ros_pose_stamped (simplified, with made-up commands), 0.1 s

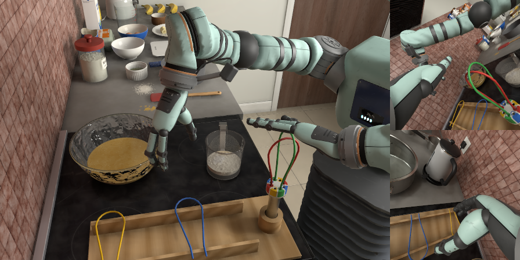R 659 -129 265, -20 4 -98, 96 20 -18, 70, tips 12 -2 105, 18 81 106, 3 80 105. L 511 -3 254, 14 -45 -88, -28 84 -47, 24, tips 47 -87 62, 22 -118 84, 3 -130 85. Base. Camera 927 267 657, -49 -64 -59, -79 61 0
right_pose: {position: {x: 0.6591, y: -0.1289, z: 0.2653}, orientation: {x: -0.630, y: -0.770, z: 0.045, w: 0.090}}
right_gripper: {position: 0.0704}
right_thumb: {thumb_x: 0.0123, thumb_y: -0.0022, thumb_z: 0.1046}
right_index: {index_x: 0.0176, index_y: 0.0809, index_z: 0.1057}
right_middle: {middle_x: 0.0034, middle_y: 0.0805, middle_z: 0.1050}
left_pose: {position: {x: 0.5106, y: -0.0029, z: 0.2545}, orientation: {x: -0.152, y: 0.959, z: -0.238, w: 0.035}}
left_gripper: {position: 0.0241}
left_thumb: {thumb_x: 0.0467, thumb_y: -0.0873, thumb_z: 0.0624}
left_index: {index_x: 0.0218, index_y: -0.1182, index_z: 0.0844}
left_middle: {middle_x: 0.0032, middle_y: -0.1297, middle_z: 0.0850}
base: {forward: 0.0000, left: 0.0000, turn_left: 0.000}

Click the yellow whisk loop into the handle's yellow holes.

right_pose: {position: {x: 0.7085, y: -0.1654, z: 0.2230}, orientation: {x: -0.704, y: -0.696, z: -0.046, w: 0.131}}
right_middle: {middle_x: 0.0034, middle_y: 0.0799, middle_z: 0.1049}
left_pose: {position: {x: 0.5028, y: -0.0413, z: 0.2419}, orientation: {x: -0.152, y: 0.958, z: -0.241, w: 0.035}}
left_gripper: {position: 0.0242}
left_thumb: {thumb_x: 0.0467, thumb_y: -0.0873, thumb_z: 0.0623}
left_index: {index_x: 0.0228, index_y: -0.1201, index_z: 0.0817}
left_middle: {middle_x: 0.0032, middle_y: -0.1309, middle_z: 0.0841}
base: {forward: 0.0001, left: 0.0001, turn_left: 0.000}
